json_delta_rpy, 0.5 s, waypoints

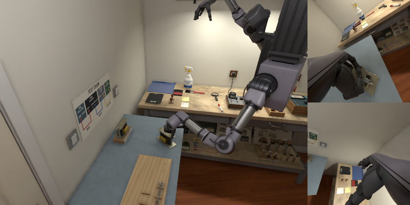R 555 -37 1726, 0 0 -100, 100 0 0, 96, tips 15 -12 123, 26 105 124, 5 106 125, -16 106 122, -40 102 103. L 465 399 989, -1 1 -100, -74 67 2, 3, tips 15 -32 109, 22 -57 110, 5 -44 64, -12 -42 57, -28 -39 52. Base. Camera -133 1225 1857, 59 -63 -50, -74 -67 -2

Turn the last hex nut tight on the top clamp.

{"right": {"position": {"x": -0.4, "y": -0.1, "z": 0.1}, "rotation": {"roll": -0.1, "pitch": 0.0, "yaw": 0.0}}, "left": {"position": {"x": -2.4, "y": 3.1, "z": -0.2}, "rotation": {"roll": -0.3, "pitch": -0.8, "yaw": 65.1}, "grip": 0.07, "thumb": {"thumb_x": 0.5, "thumb_y": 1.5, "thumb_z": 0.0}, "index": {"index_x": 0.9, "index_y": -5.9, "index_z": 0.0}, "middle": {"middle_x": 0.0, "middle_y": 1.0, "middle_z": 8.8}, "ring": {"ring_x": 0.2, "ring_y": 2.1, "ring_z": 8.3}, "little": {"little_x": 0.1, "little_y": 1.4, "little_z": 6.1}}, "base": {"forward": -0.5, "left": 0.4, "turn_left": 0.0}}
